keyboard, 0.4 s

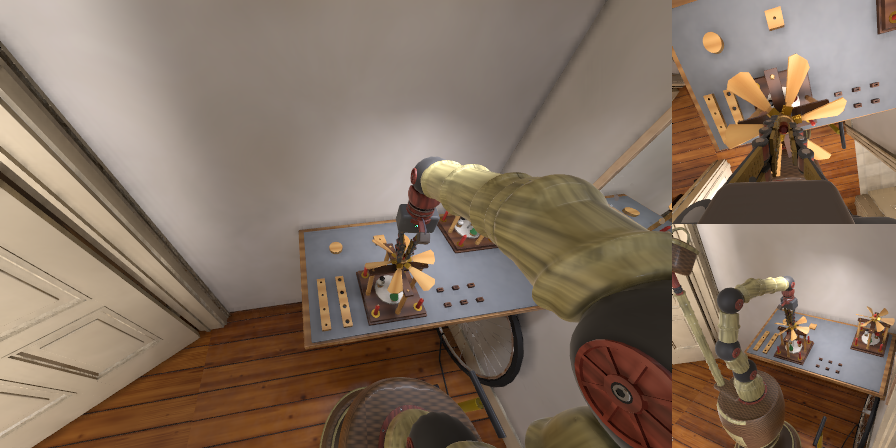R 207 552 406, 1 100 0, 100 0 -6, 13. Base. Camera 825, 0 72 69, 100 0 0

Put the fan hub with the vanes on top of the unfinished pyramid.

> f7 z31
